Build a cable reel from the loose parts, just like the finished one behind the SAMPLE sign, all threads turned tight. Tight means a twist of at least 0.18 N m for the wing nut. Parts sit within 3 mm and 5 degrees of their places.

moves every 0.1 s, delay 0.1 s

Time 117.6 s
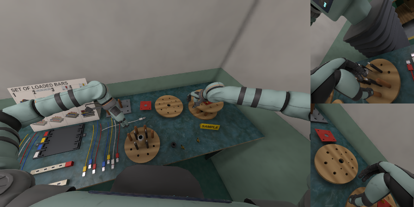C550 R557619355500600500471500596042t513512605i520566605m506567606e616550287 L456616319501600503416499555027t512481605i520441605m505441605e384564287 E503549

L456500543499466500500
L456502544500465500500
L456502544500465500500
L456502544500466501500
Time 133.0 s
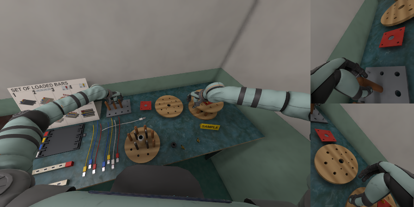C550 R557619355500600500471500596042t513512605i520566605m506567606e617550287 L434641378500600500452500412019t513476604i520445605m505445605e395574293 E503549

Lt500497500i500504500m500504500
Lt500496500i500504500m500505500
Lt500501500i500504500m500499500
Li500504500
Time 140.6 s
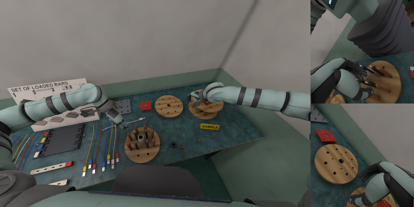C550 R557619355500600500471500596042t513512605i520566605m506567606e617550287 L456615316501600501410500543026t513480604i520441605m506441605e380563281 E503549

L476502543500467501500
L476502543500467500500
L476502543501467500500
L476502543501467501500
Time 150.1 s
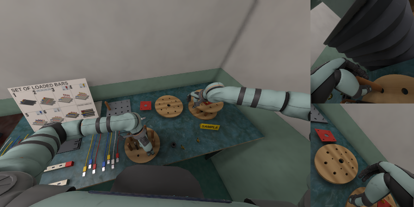C550 R557619355500600500471500596042t513512605i520566605m506567606e616550287 L491640291504600500428503569011t513474604i520451605m505449605e405590291 E503549

L499489499
L500492499m500504498
Li499502499
hold
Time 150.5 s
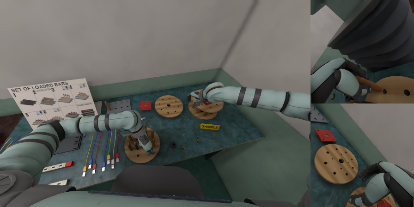C550 R557619355500600500471500596042t513512605i520566605m506567606e616550287 L491637291504600500428503569011t512474605i520451605m505449605e404587292 E503549

hold
L498500500500500501500
L497500500500500503500
L497501500501500504500
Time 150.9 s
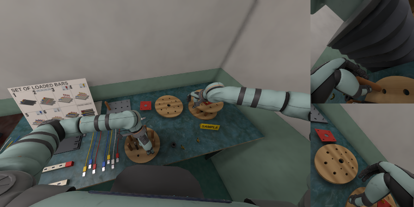C550 R557619355500600500471500596042t513512605i520566605m506567606e617550287 L490637292502600500428502569011t512474605i520451605m505449605e404587293 E503549

L498501500501500504500
hold
hold
hold
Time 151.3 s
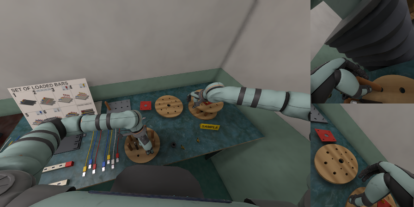C550 R557619355500600500471500596042t513512605i520566605m506567606e616550287 L489638292498600501428498569011t512474605i520451605m505449605e405586294 E503549

L500499498502500499500
L501499497504500498500
hold
L500500498
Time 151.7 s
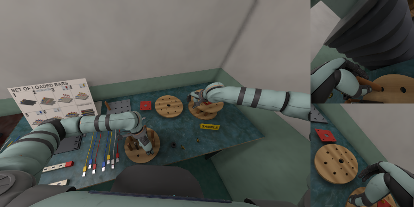C550 R557619355500600500471500596042t513512605i520566605m506567606e617550287 L490638292500600504428497569011t512474605i520451605m505449605e405587293 E503549

L500503499
L500506499
L500507499
L500506499
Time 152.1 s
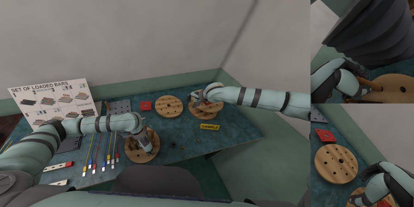C550 R557619355500600500471500596042t513512605i520566605m506567606e616550287 L490640292500600504428497569011t512474605i520451605m505449605e405588293 E503549

L499503499501500500500
hold
hold
hold
L500494499
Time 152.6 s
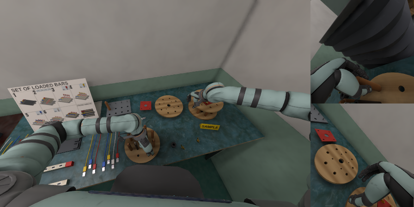C550 R557619355500600500471500596042t513512605i520566605m506567606e616550287 L490642292500600505428497569011t512474605i520451605m505449605e405589292 E503549

L500489499
L500488499
L499489499
L499492499
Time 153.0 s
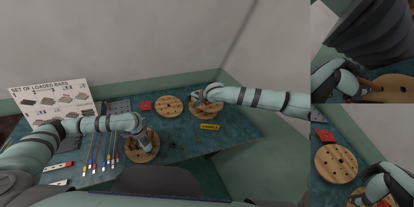C550 R557619355500600500471500596042t513512605i520566605m506567606e616550287 L490638292500600505428497569011t512474605i520451605m505449605e405587293 E503549

hold
hold
hold
L500501499499500497500t499493498i500501500
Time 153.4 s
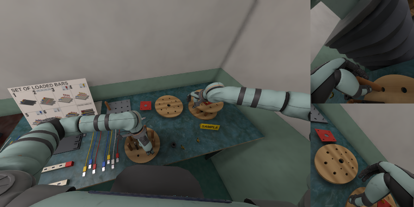C550 R557619355500600500471500596042t513512605i520566605m506567606e616550287 L490637292500600505428497569011t512474605i520451605m505449605e404586294 E503549

L500503499499500494500
L500503499
L500502499500500498500
L500503499
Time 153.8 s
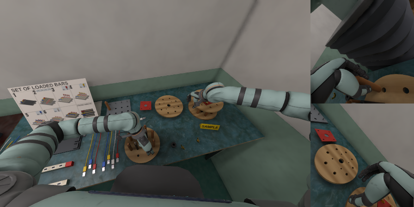C550 R557619355500600500471500596042t513512605i520566605m506567606e617550287 L490638292505600504428501569011t512474605i520450605m505449605e403588291 E503549

L500505499
L500507499
L500506499
L499503499
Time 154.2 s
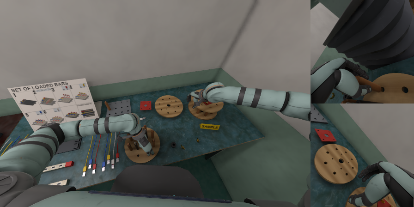C550 R557619355500600500471500596042t513512605i520566605m506567606e616550287 L490641292506600503428502569011t512474605i520450605m505449605e403589290 E503549

hold
Lt500493498i499503499
Lt500492497m500505498
Lt500491497
L499498499500500501500
L499496499499500502500
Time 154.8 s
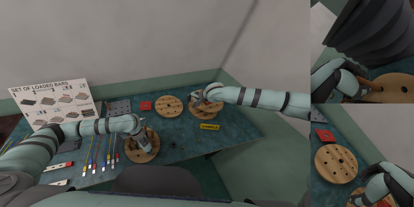C550 R557619355500600500471500596042t513512605i520566605m506567606e616550287 L490642292506600503428502569011t512474604i520451605m505449605e403590290 E503549

L498496499498500502500t500493498
L498497500498500503500t500494499i500502500m500504499
hold
L499499499
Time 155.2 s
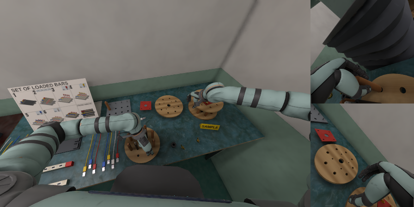C550 R557619355500600500471500596042t513512605i520566605m506567606e616550287 L490641292502600501428501569011t512474604i520451605m505449605e404588292 E503549

hold
hold
L500498497500500499500
L501499496500500498500
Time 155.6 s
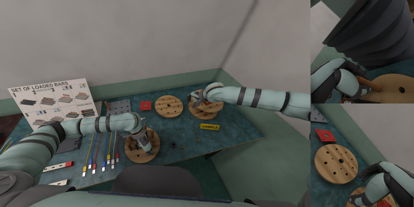C550 R557619355500600500471500596042t513512605i520566605m506567606e617550287 L490641292502600501428501569011t512474605i520451606m505449605e404588292 E503549

L501501497500500498500
L500503498
L500504499
L499505500
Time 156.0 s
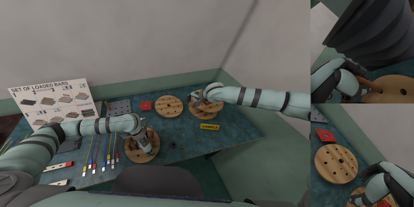C550 R557619355500600500471500596042t513512605i520566605m506567606e617550287 L490642291504600501428502569011t512474605i520451606m505449605e404589291 E503549

L499506500t501492498i499502499m500505498
L499505499t501491497i499503498m500506497
hold
hold
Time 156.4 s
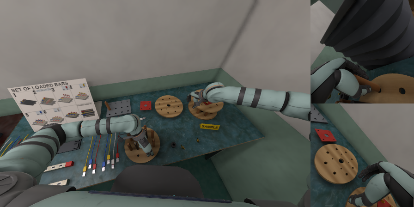C550 R557619355500600500471500596042t513512605i520566605m506567606e616550287 L490644291504600501428502569011t512474604i520451605m505449605e404590290 E503549

L500501499m500505498
Li500502500
hold
L499499499
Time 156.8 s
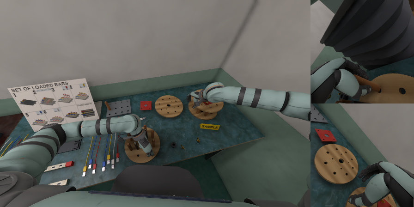C550 R557619355500600500471500596042t513512605i520566605m506567606e616550287 L490644291504600501428502569011t512474604i520451605m505449604e404590290 E503549

L499498500501500501500
L499498501501500502500
L499499501501500503500t501494499i499502499m500504499
hold
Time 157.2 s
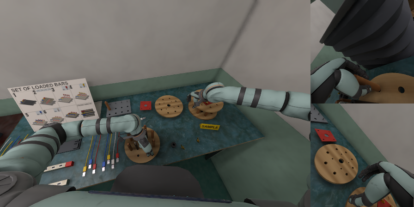C550 R557619355500600500471500596042t513512605i520566605m506567606e617550287 L490643291502600502428500569011t512474604i520451605m506449605e405590291 E503549

L500498499
hold
hold
L500501499
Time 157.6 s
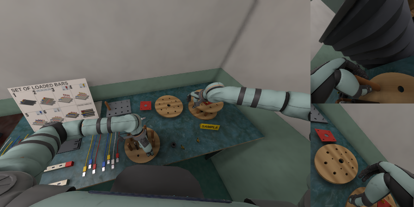C550 R557619355500600500471500596042t513512605i520566605m506567606e616550287 L490643292501600502428499569012t513474605i520451605m506449605e405589291 E503549

L501503499
L500504499
L500505499t500493498
L499504499
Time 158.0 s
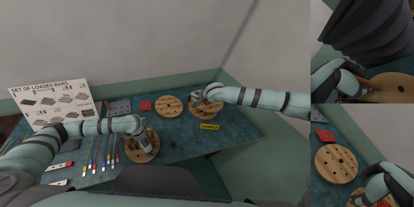C550 R557619355500600500471500596042t513512605i520566605m506567606e616550287 L490644292501600502428499569011t513474605i520451605m506449605e405590291 E503549

L499503499i500501500
hold
hold
hold
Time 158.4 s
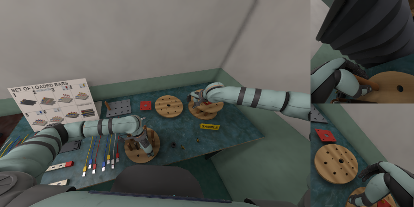C550 R557619355500600500471500596042t513512605i520566605m506567606e616550287 L490646291501600502428499569011t513474604i520450605m506449605e406591291 E503549

L499499499t500492498i499503499m499505498
L499497500t500491498i499504499m499506498
L500496501e501502499
L502496501t500494498i500502499m500504498e502502500
hold
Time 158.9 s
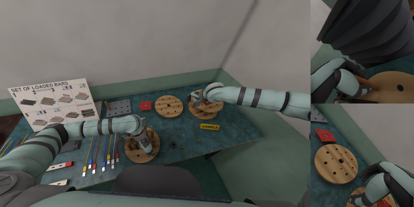C550 R557619355500600500471500596042t513512605i520566605m506567606e616550287 L490645292501600502428499569011t513474605i520451605m505449605e406591290 E503549

hold
hold
hold
L499500499
L498501499
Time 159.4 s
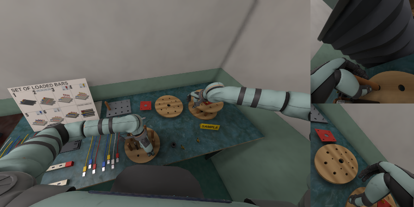C550 R557619355500600500471500596042t513512605i520566605m506567606e616550287 L491645292501600502428499569011t513474604i520451605m505449605e406591291 E503549

L499502499
L500503499
L500504499
L499503499
